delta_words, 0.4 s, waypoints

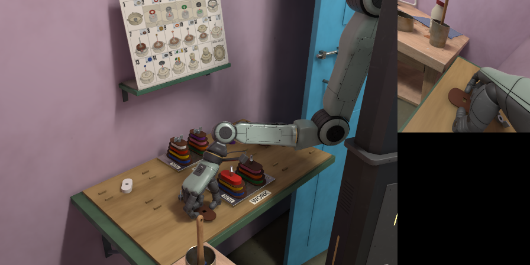R 3 760 908, 8 99 -14, -78 -2 -62, 25, tips 22 25 129, 23 86 131, 8 53 89, -13 49 79. Base. Camera 777, -1 46 89, 100 2 0

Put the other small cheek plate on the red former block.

R up 1 close 17t501515496i502486495m500500494r500500495 B500500500
